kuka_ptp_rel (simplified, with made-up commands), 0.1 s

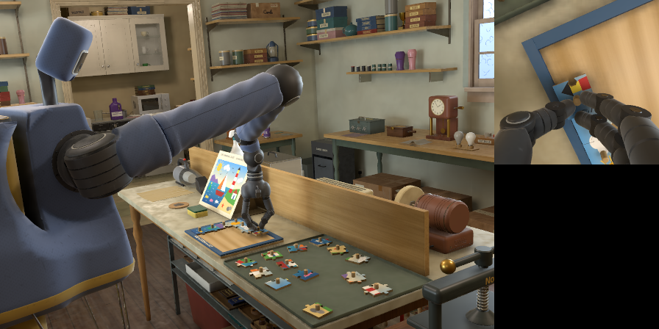R joints 107 10 -120 93 -62 16 28, 777 61 51, -1 1 -100, -81 59 1, 2, tips 0 -13 176, 15 13 179, -15 8 177. Torso joints 641. Base. Camera -372 -1386 656, 60 78 -20, 78 -62 -8

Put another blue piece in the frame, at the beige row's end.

PTP_REL {A1 -0.06, A2 0.06, A3 -0.02, A4 0.10, A5 0.03, A6 -0.10, A7 0.02}
GRIP(0.0)
